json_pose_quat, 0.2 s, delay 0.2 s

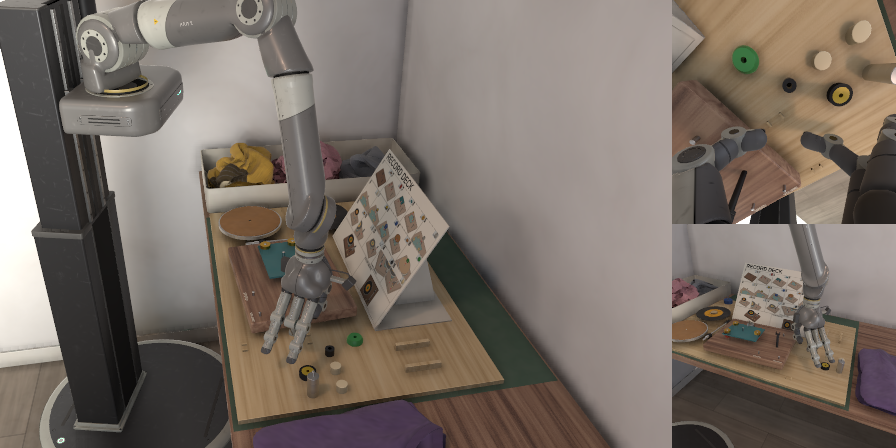R 515 -286 70, -1 0 -100, -40 -92 1, 41, tips 0 -33 158, 30 125 157, 0 31 160, -30 123 159. Base. Camera 602 -1379 959, -3 87 -50, 100 5 3
{"arm": {"position": [0.515, -0.286, 0.070], "rotation": [0.003, 0.979, -0.202, -0.005], "gripper": 0.041, "thumb": [0.000, -0.033, 0.158], "index": [0.030, 0.125, 0.157], "middle": [0.000, 0.031, 0.160], "ring": [-0.030, 0.123, 0.159]}, "base": [0.000, 0.000, 0.000]}

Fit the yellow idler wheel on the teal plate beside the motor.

{"arm": {"position": [0.520, -0.367, 0.049], "rotation": [-0.001, 0.949, -0.314, 0.000], "gripper": 0.040, "thumb": [0.000, -0.034, 0.158], "ring": [-0.030, 0.125, 0.157]}}
